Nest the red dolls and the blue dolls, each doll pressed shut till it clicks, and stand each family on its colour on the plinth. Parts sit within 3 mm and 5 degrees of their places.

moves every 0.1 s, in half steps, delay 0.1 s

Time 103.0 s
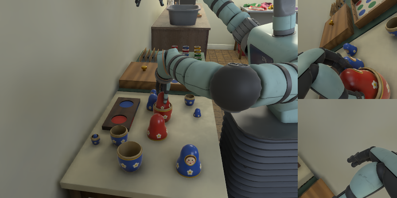C529 R501524497500600500400500501081t513490603i518589604m503590605e569513547 L511601437500600500525500403044t513491604i520434605m505434606e540545346

Lt500501500
Lt500499500
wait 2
L502482498t500505500i500495500m500494500
L502464496t500509500i500491500m500490500
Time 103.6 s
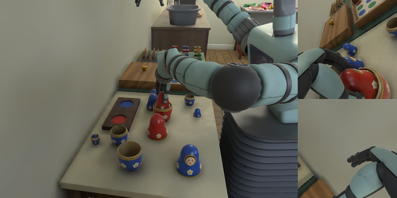C529 R501524497500600500400500501081t513490603i518589604m503590605e569513547 L511600437500600500525500403047t513491604i520431605m505431606e540544346

L501448494
L500442486e511472491
L493458457e522484470
L484484432e528504455
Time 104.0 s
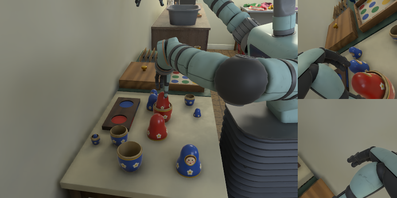C529 R501524498500600500400500501081t513490603i518589604m503590605e569513547 L511590434499600500525500403065t512499604i520422605m505422606e544539342

L482504419e530516451
L481518421500500498500e528524455
L486526436e522520466
L490530452
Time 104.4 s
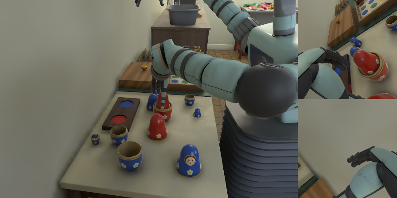C529 R501524497500600500400500501081t513490603i518589604m503590605e569513547 L507592417500600501525501403065t512500604i520422605m505421606e550543332

L495524473
L499518488
L500512496
L502504498
